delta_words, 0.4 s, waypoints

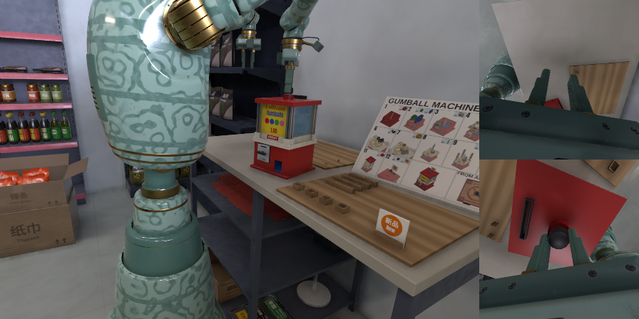R 165 39 957, -1 100 0, -25 0 -97, 29. L 37 -44 1394, 0 100 0, 98 0 18, 30. Base. Camera 1143, 1 29 96, 100 -3 0

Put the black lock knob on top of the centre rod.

R right 0 ccw 2 open 10 L right 0 tipaway 0 B500500500
